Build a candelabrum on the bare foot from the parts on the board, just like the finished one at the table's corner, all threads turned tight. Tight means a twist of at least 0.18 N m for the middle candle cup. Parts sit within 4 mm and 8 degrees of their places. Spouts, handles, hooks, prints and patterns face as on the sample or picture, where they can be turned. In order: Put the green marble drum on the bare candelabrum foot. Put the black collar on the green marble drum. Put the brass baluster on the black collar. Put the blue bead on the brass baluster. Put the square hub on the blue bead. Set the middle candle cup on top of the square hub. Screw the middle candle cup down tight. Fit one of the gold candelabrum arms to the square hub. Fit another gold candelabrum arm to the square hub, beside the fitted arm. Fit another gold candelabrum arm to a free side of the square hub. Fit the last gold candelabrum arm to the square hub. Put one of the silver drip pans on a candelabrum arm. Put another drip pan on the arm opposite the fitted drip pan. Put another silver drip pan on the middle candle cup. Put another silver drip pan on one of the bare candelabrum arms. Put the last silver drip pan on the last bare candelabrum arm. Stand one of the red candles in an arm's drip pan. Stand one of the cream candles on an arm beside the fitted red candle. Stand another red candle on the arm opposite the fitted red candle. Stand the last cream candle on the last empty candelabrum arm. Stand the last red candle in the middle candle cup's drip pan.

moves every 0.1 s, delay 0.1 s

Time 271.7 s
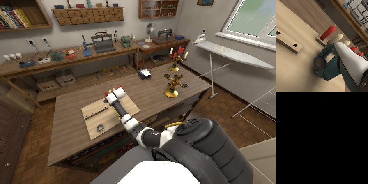C546 R445667384500600500439500580046t515515624i524575625m506576625r490540559l479540554e499622296 E463546

Rt501513498i499491499m500494499r500501497l500501498
R502492499t501510499i499493499m500496499l500501498
R506481500500502500500t501509499
R519472502501508500500t501515498i499491499m500494499r499501499l500501499
R538471505501516500500t502523496i498487498m500490498r499502500
R554472507500523500500t503531493i498484496m500487496r500502500
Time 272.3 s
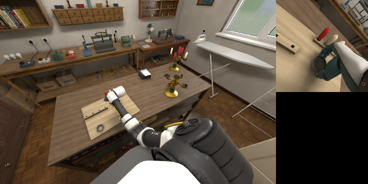C546 R450661385500600501445499583047t515514624i524575625m506576625r490541557l478541552e503624295 E463546

R560471508500525500500r500501499
R561469508500525500500t503529494i498484497m500487497
R560468508501525500500t503528494i498485497m500488497
R559467509501526500500t502527495i498486498m500489498
R559467509500526500500t502524496i498487498m500491498
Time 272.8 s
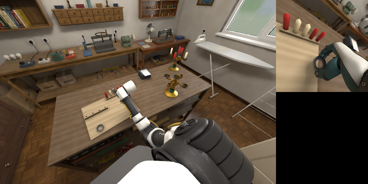C546 R479646389499600502484498599046t515514624i524574625m506575625r490543556l478541551e520627299 E463546

R559467509500525499500t502521497i499489498m500492498
R560467508500525499500t502517497i499490498m500493498
R560468508501525499500t501515498i499491498m500494498l500501499
R561470508501526500500t501513499i498492499m500495499
R562472509500526500500t501515498i498491498
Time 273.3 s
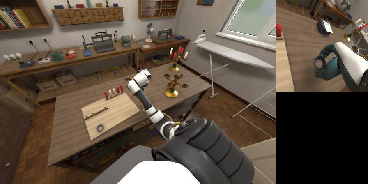C546 R509631394500600503528497596047t515514624i524575626m506576625r490543556l478542551e541621309 E463546

R562475509500526499500t502519497i499489498m500493498
R563478509500527499500t502522497i499488498m500491498
R564482509501528499500t502523496
R564488509501528499500
R564494509501527499500t502521497
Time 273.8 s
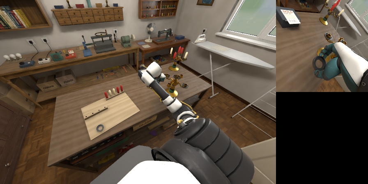C546 R540621399502600503568497573046t515514624i524575626m507576625r490543556l478542550e565605317 E463546

R557499508500524499500t502520497
R545501506500520500500t502519497i498489498m500492498
R529502503501513500500t502518497m500493498
R513500501501506499500
Rt501517497i499490498
